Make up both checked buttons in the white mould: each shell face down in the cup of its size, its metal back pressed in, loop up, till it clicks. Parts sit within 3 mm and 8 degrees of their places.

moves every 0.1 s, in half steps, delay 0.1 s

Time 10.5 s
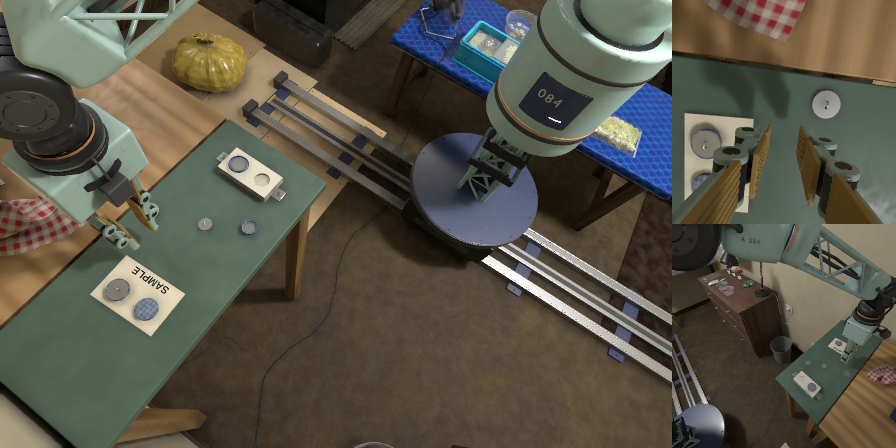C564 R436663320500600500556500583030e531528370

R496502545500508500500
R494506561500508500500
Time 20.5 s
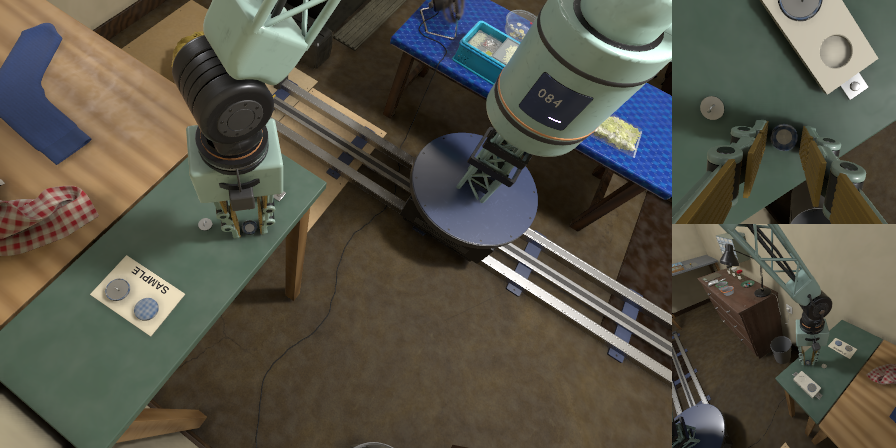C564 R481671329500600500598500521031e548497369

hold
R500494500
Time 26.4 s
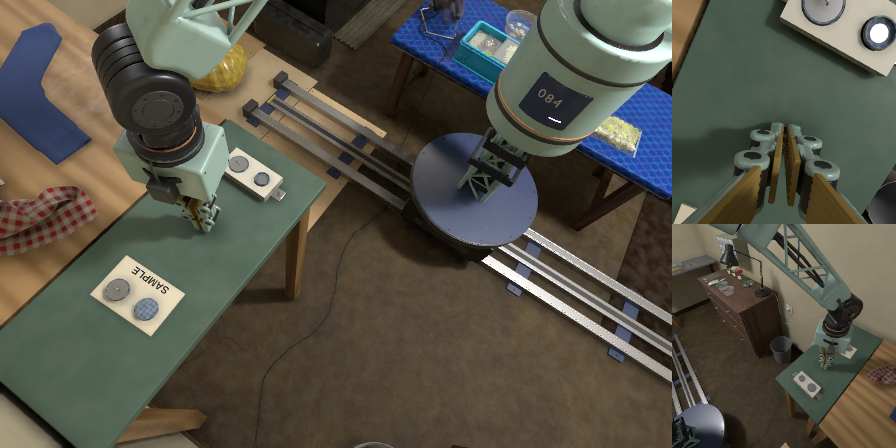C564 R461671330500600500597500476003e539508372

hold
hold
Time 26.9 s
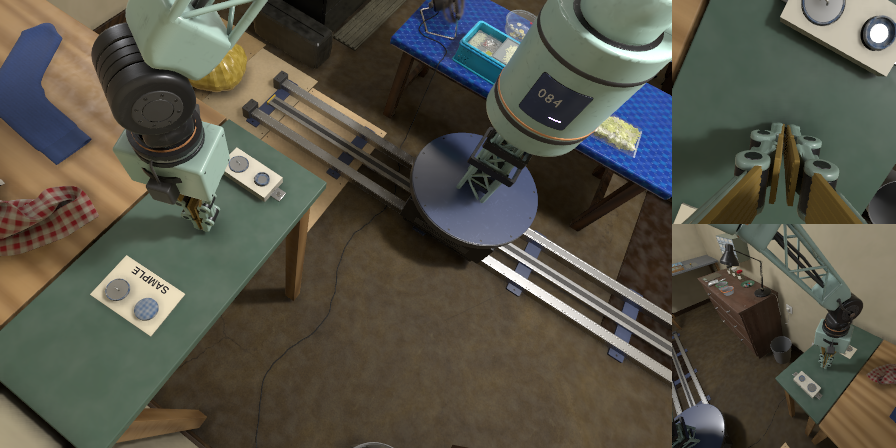C564 R461670330500600500597500476003e539508372

R510438508
R525430525
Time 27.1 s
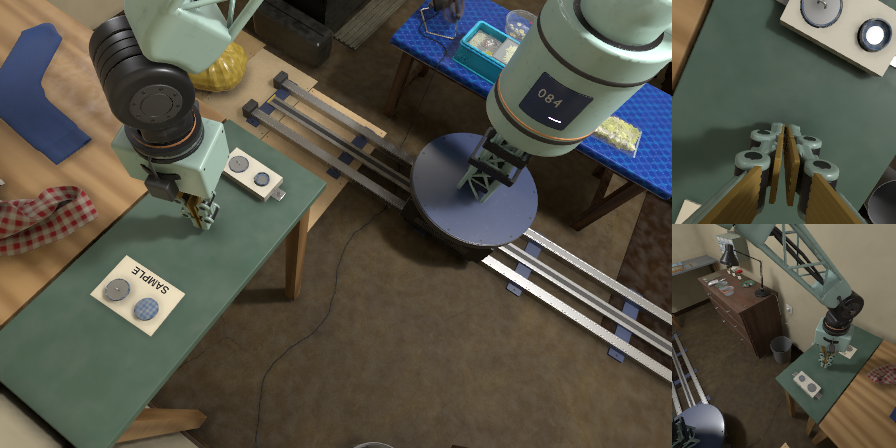C564 R461667331500600500597500476003e540506373

R548446549
R566474566
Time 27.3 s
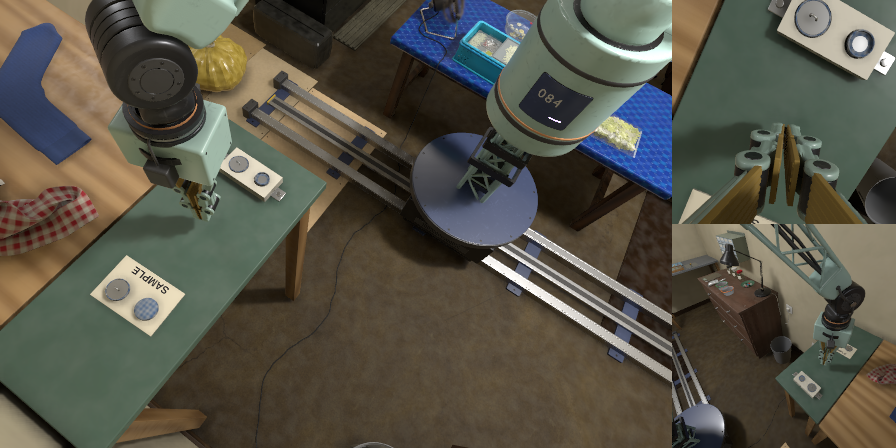C564 R463659332499600500597501476003e544499375

R576490574
R573502567
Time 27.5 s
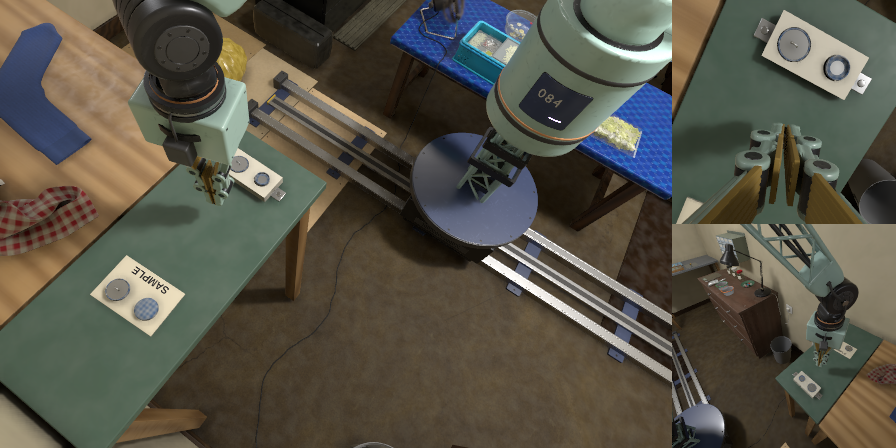C564 R469656339498600499597501476003e547491379

R561512559
R546518546
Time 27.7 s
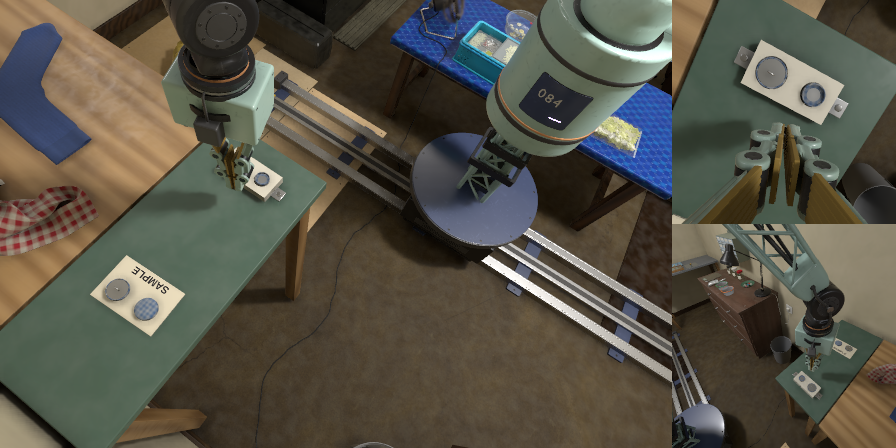C564 R477656346498600499597502476003e551485383

R531522531
R520522518
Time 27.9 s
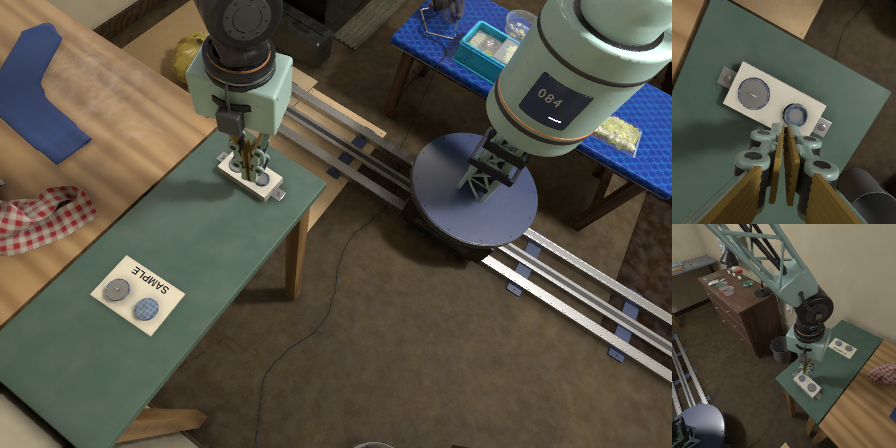C564 R482658352499600499597501476003e552483385

R510518508
R504510505
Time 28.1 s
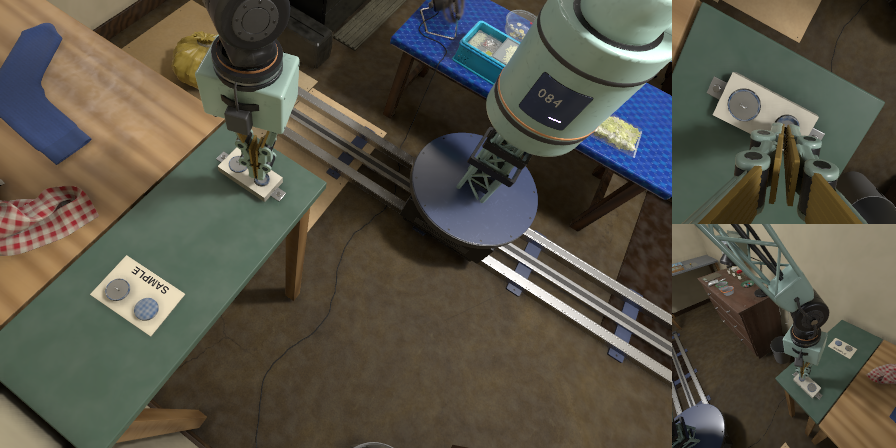C564 R484660354500600500597500476003e551483385

R502504501
hold
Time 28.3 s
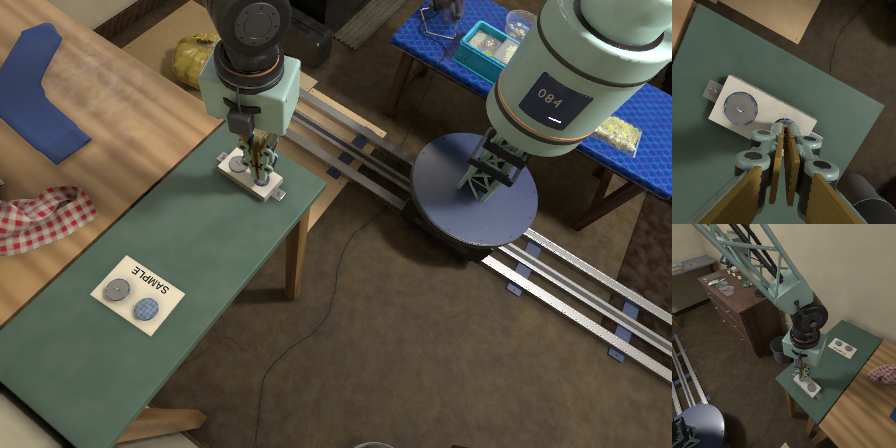C564 R485661354500600500597500476003e551484385

hold
R500508500
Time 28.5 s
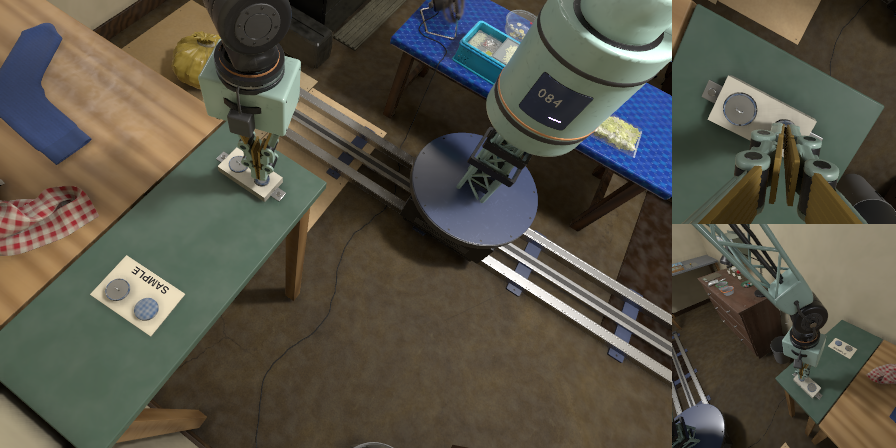C564 R485661354500600500597500476003e551484385

R500514500
R500518500
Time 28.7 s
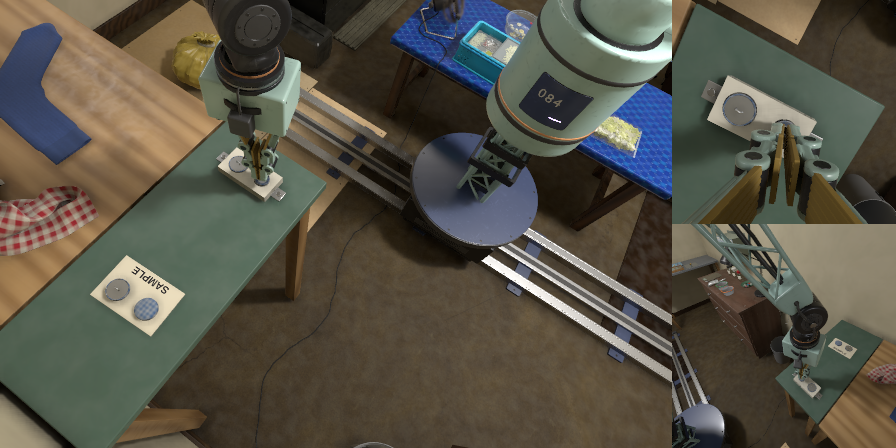C564 R485662354500600500597500476003e550484385

R500516500
R500514500
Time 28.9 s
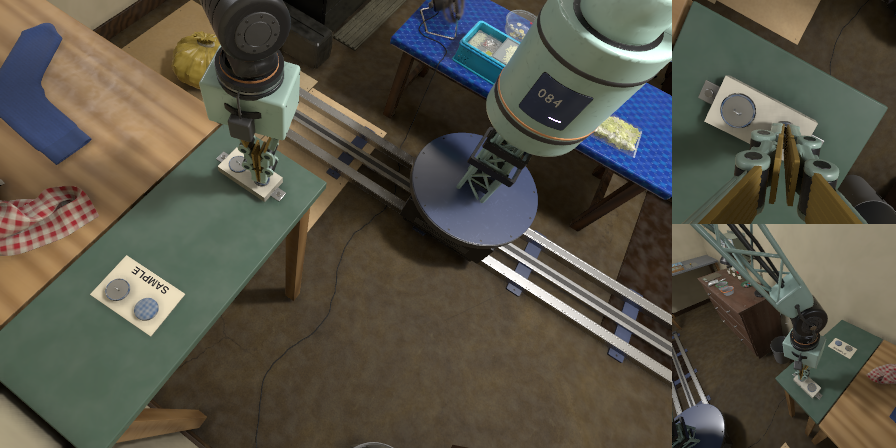C564 R485664354500600500597500476003e549485385

R500512500500500500510
R500506500500500500505
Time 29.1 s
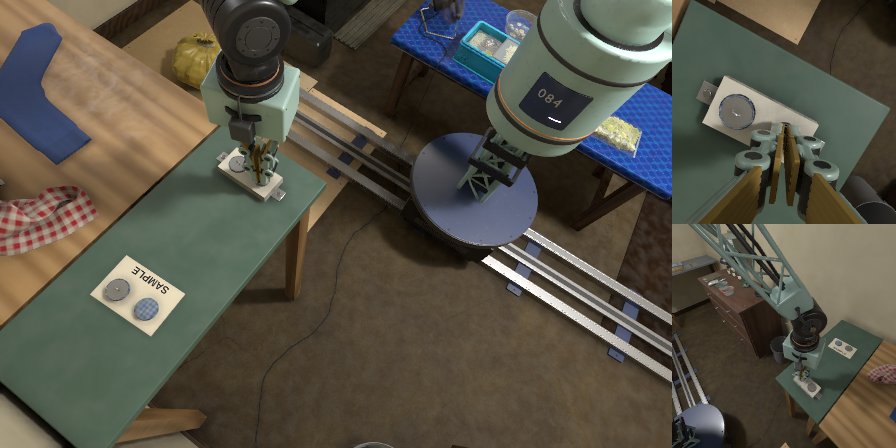C564 R485666354500600500597500476003e549486384

hold
hold
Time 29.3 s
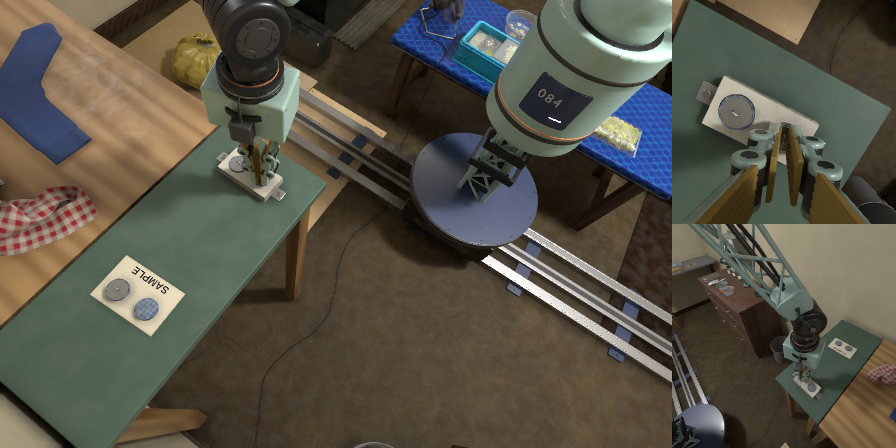C564 R485666354500600500597500476011e549487384

hold
hold
R500508500
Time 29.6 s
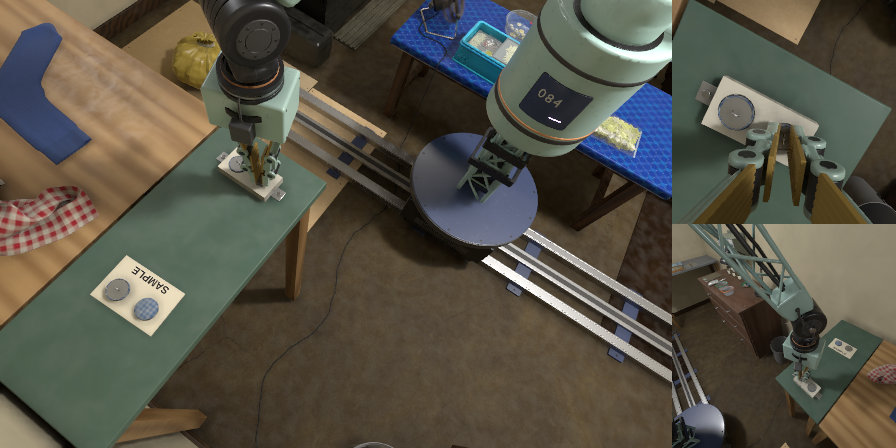C564 R485666354500600500597500476011e548487384

R500516500
R500522500
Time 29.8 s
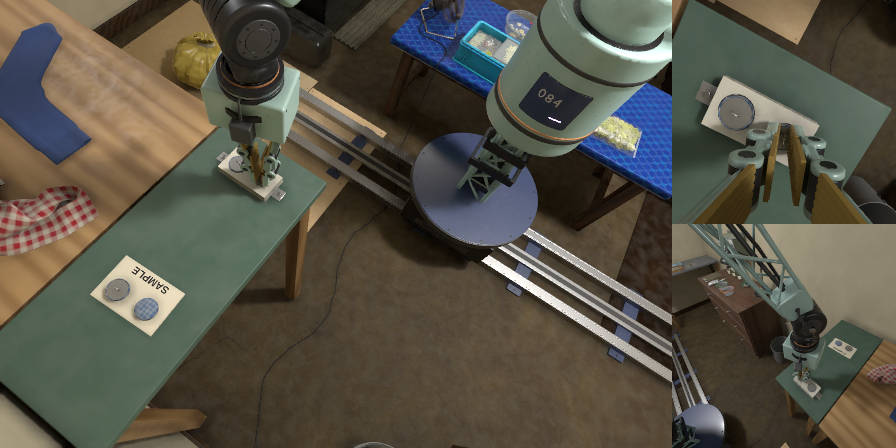C564 R485666354500600500597500476011e548487384

R500526500
R500532500
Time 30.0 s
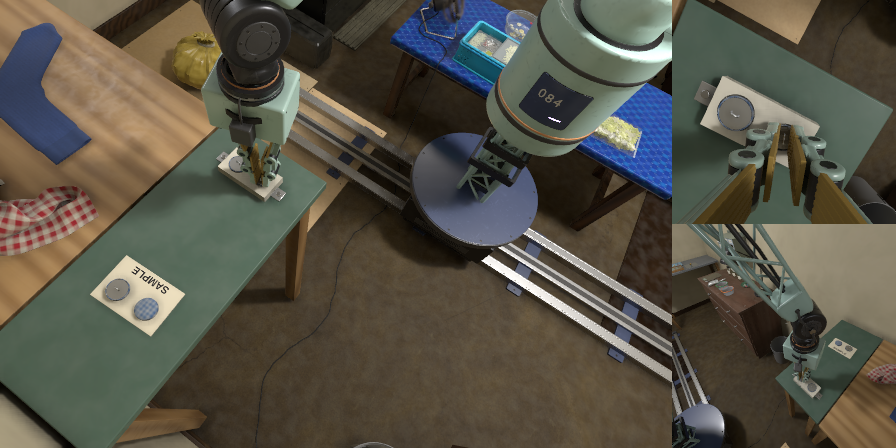C564 R485667354500600500597500476011e548487384

R501538498500500500500
R501540498
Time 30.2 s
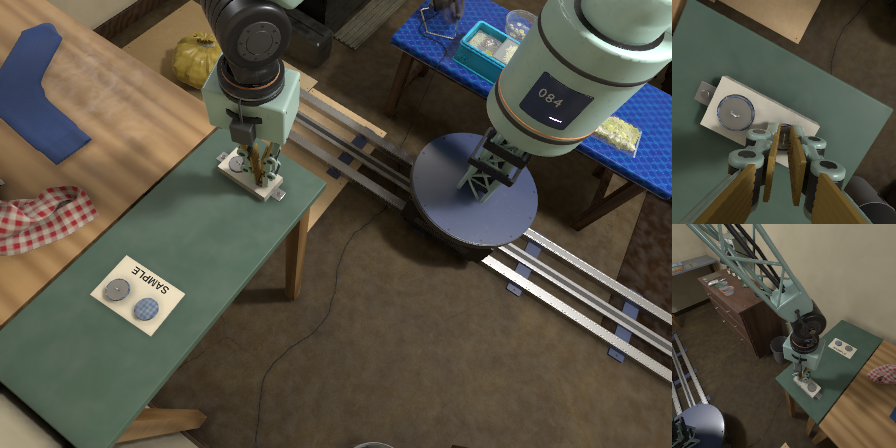C564 R485667354500600500597500476011e548488384

hold
R500530500
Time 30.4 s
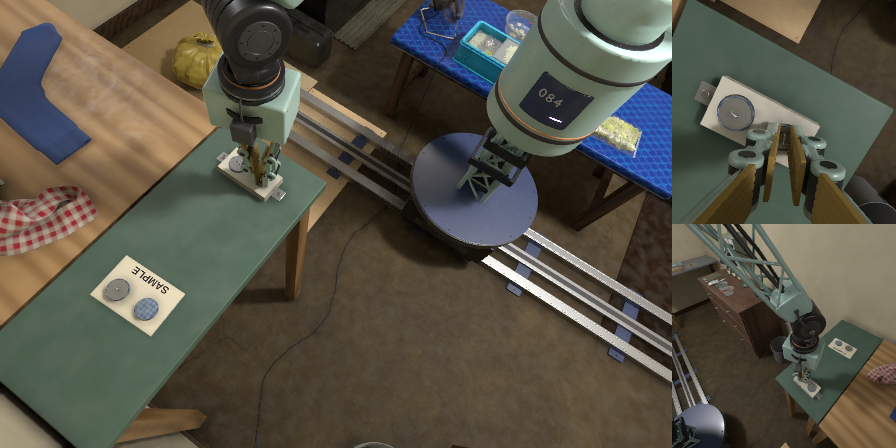C564 R485667354500600500597500476011e548488384

R500520500
R500510500
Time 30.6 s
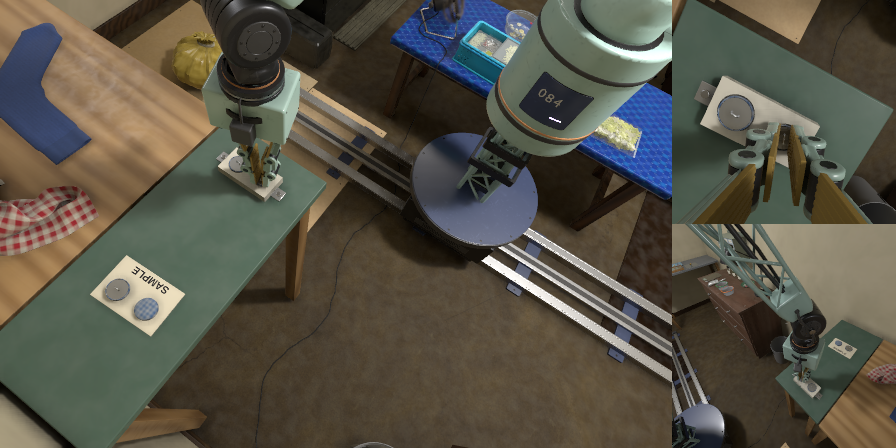C564 R485667354500600500597500476011e548487384

R501504498
R501502498
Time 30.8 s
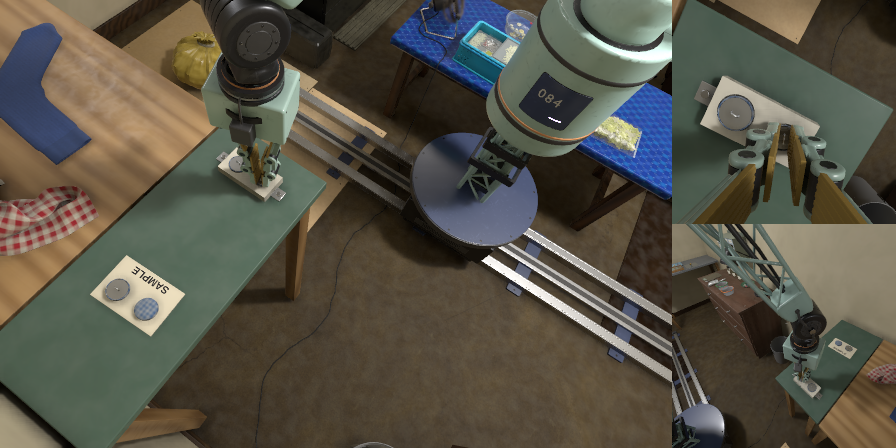C564 R485667354500600500597500476011e548487384

hold
hold
R500492500
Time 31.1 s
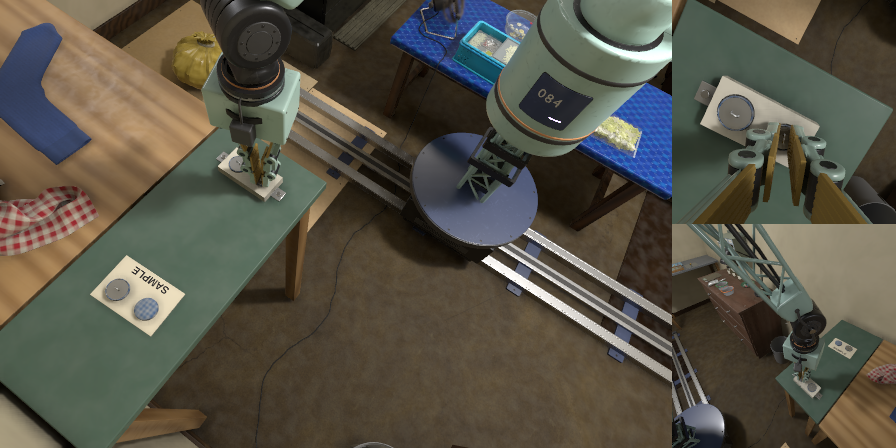C564 R485667354500600500597500476011e548487384

R500478500500500500540
R500450500500500500540
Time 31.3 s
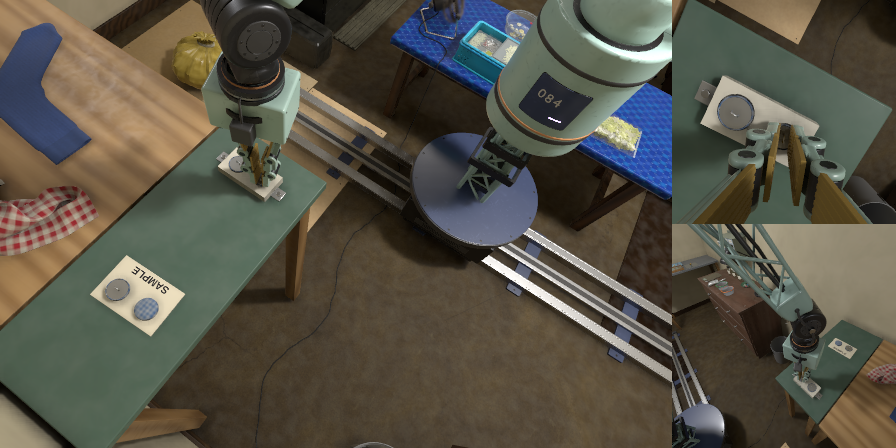C564 R485666354500600500597500476011e549487384

R501428503500500500540
R501408510500500500540
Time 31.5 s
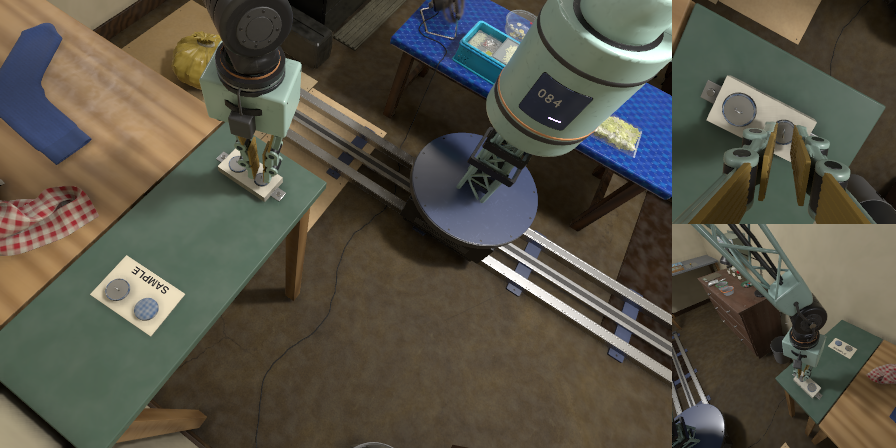C564 R485660354500600500597500476024e550484385

R502404517500500500540
R501406523501500498540
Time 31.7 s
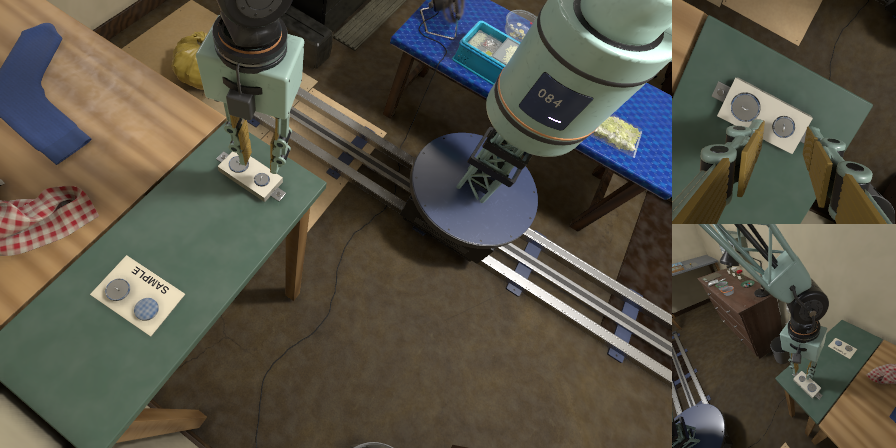C564 R485650355499600500597501476052e555478387

R500414525501500498540
R501430523501500498528
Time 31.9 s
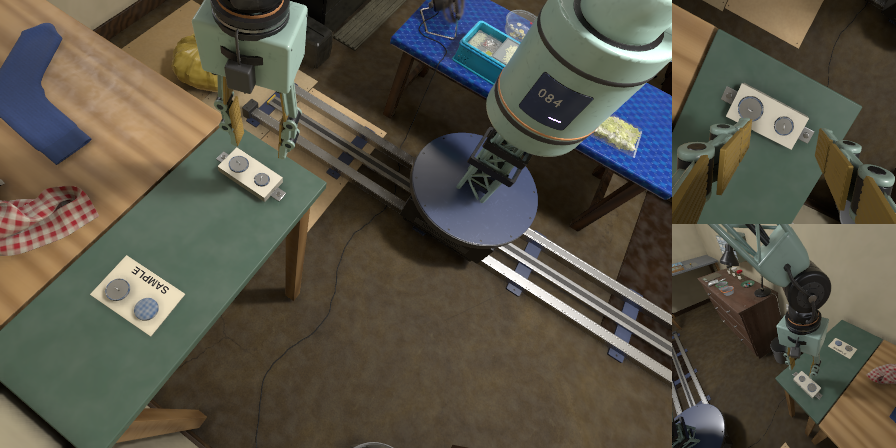C564 R486641358499600500597501476079e559472391

R503446520
R500466512
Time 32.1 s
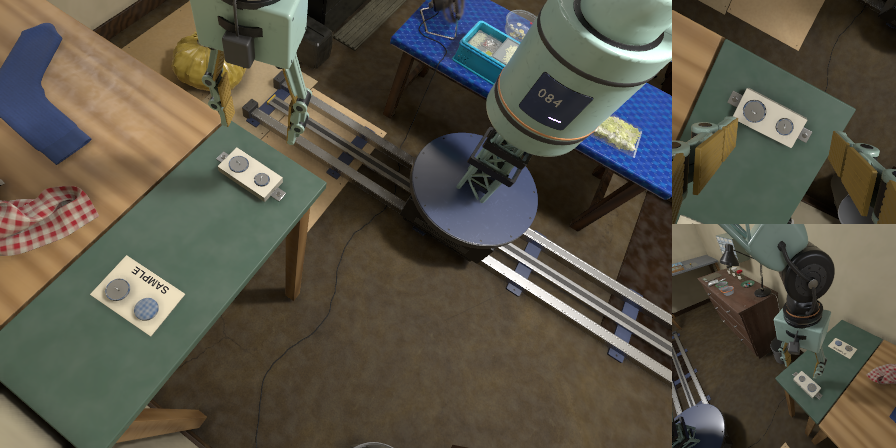C564 R486634360499600500597501476100e563467394

R499478506
R499490502501500498500
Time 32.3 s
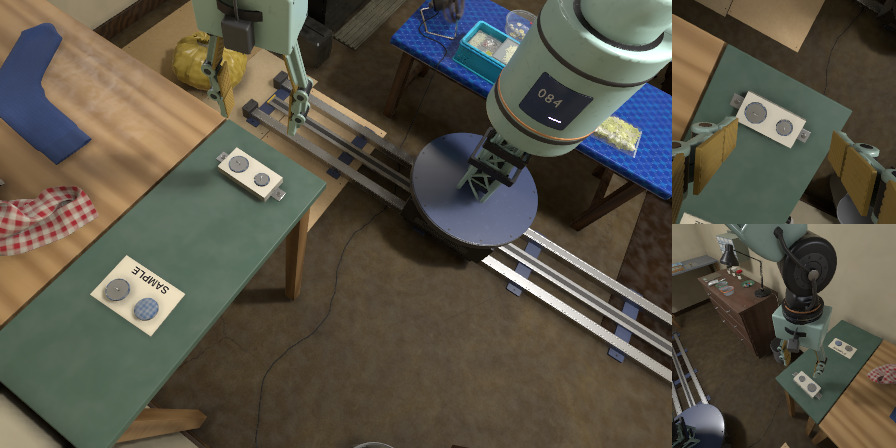C564 R486630361499600500597501476100e565465396

hold
hold
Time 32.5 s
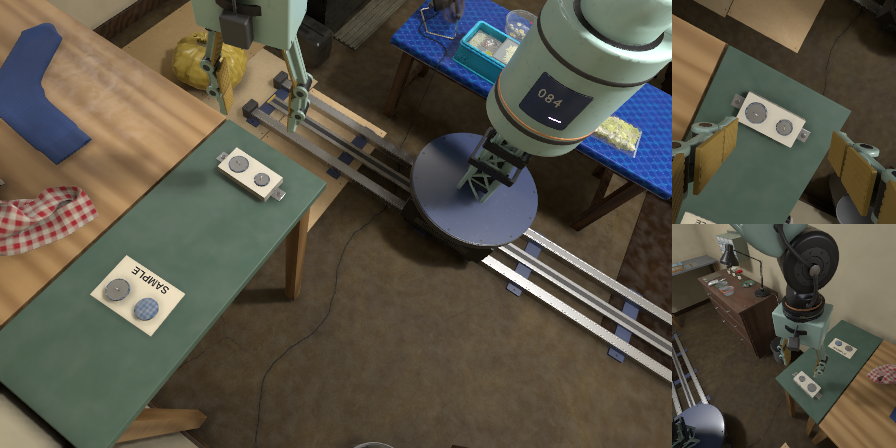C564 R486629361500600500597500476100e565464396

hold
hold
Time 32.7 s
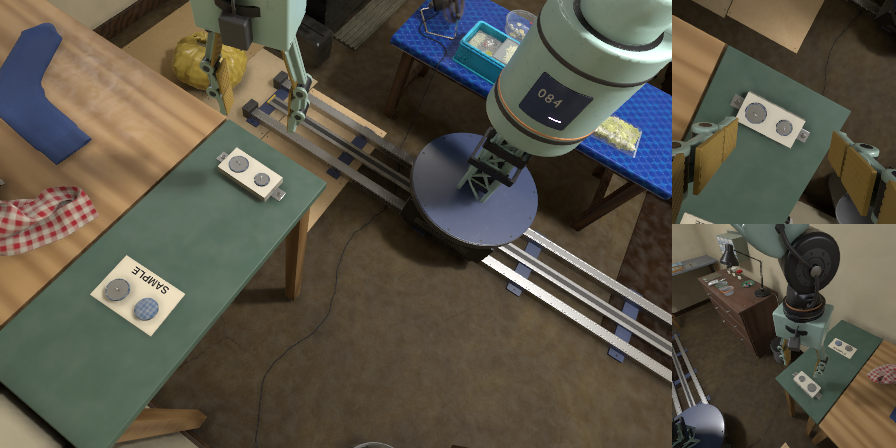C564 R486630361500600500597500476100e565465396

hold
hold
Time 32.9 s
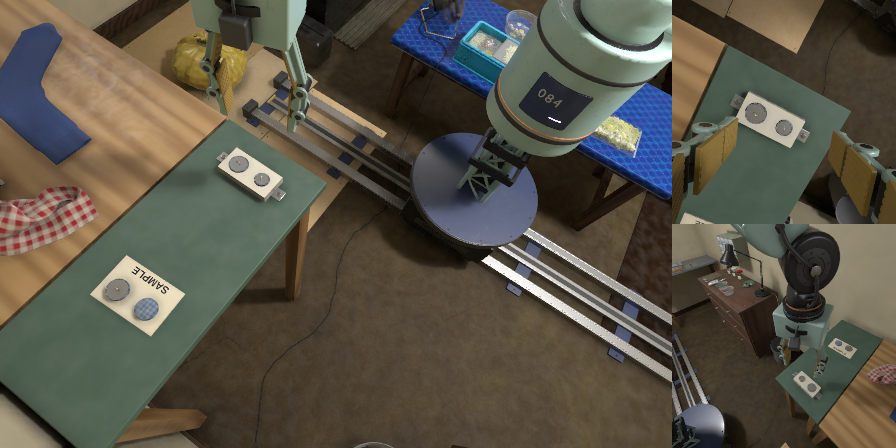C564 R486630361500600500597500476100e565465396

hold
hold
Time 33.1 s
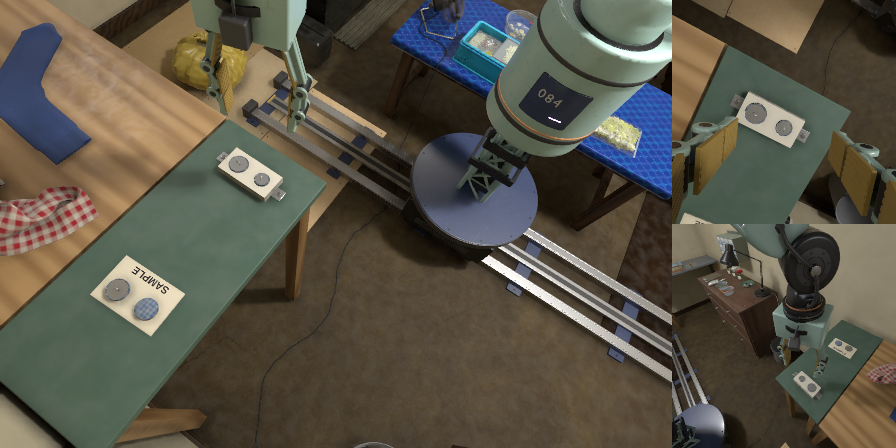C564 R486630361500600500597500476100e565465396

hold
hold
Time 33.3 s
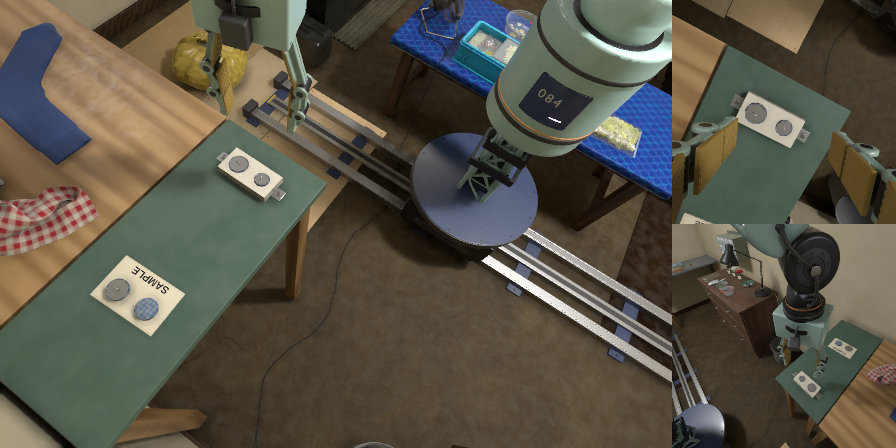C564 R486630361500600500597500476100e565465396

done
